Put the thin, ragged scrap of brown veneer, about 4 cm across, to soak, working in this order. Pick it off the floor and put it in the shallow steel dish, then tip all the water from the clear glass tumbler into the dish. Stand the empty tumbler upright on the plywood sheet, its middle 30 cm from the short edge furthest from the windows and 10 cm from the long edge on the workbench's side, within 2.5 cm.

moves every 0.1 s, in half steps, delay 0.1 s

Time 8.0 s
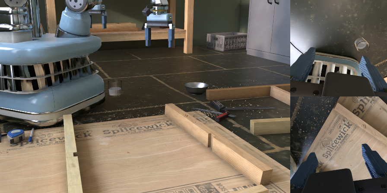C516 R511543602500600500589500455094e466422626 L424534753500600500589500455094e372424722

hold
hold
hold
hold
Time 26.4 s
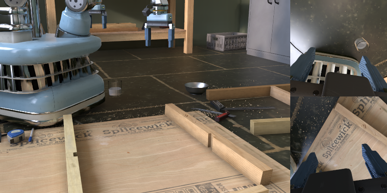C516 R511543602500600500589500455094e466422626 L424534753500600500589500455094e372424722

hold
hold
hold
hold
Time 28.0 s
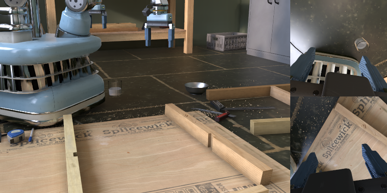C516 R511543602500600500589500455094e466422626 L424534753500600500589500455094e372424722

hold
hold
hold
hold
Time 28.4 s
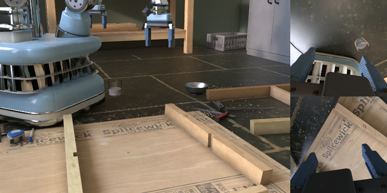C516 R511543602500600500589500455094e466422626 L424534753500600500589500455094e372424722

hold
hold
hold
hold
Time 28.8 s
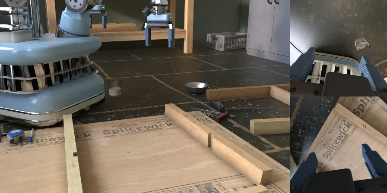C516 R511543602500600500589500455094e466422626 L424534753500600500589500455094e372424722

hold
hold
hold
hold
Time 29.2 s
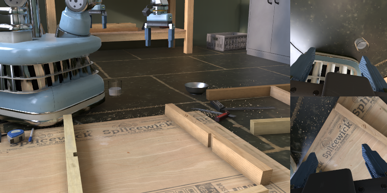C516 R511543602500600500589500455094e466422626 L424534753500600500589500455094e372424722

hold
hold
hold
hold
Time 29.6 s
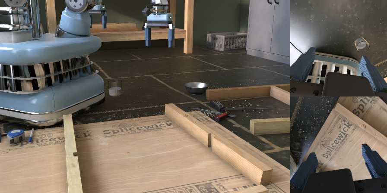C516 R511543602500600500589500455094e466422626 L424534753500600500589500455094e372424722

hold
hold
hold
hold
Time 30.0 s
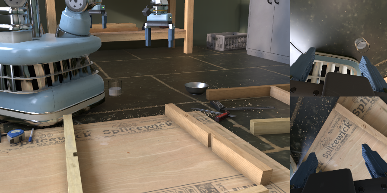C516 R511543602500600500589500455094e466422626 L424534753500600500589500455094e372424722

hold
hold
hold
hold
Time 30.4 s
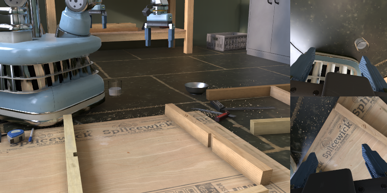C516 R511543602500600500589500455094e466422626 L424534753500600500589500455094e372424722

hold
hold
hold
hold
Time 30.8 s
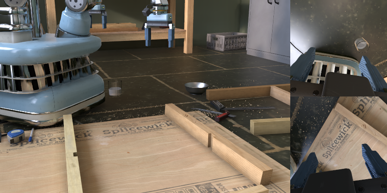C516 R511543602500600500589500455094e466422626 L424534753500600500589500455094e372424722

hold
hold
hold
hold
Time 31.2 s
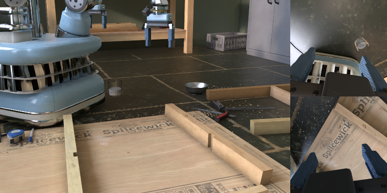C516 R511543602500600500589500455094e466422626 L424534753500600500589500455094e372424722

hold
hold
hold
hold
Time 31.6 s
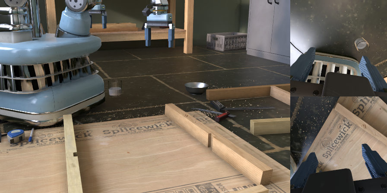C516 R511543602500600500589500455094e466422626 L424534753500600500589500455094e372424722

hold
hold
hold
hold
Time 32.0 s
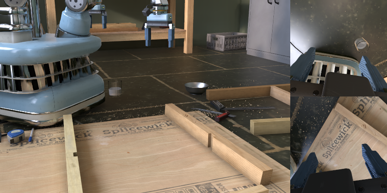C516 R511543602500600500589500455094e466422626 L424534753500600500589500455094e372424722

hold
hold
hold
hold
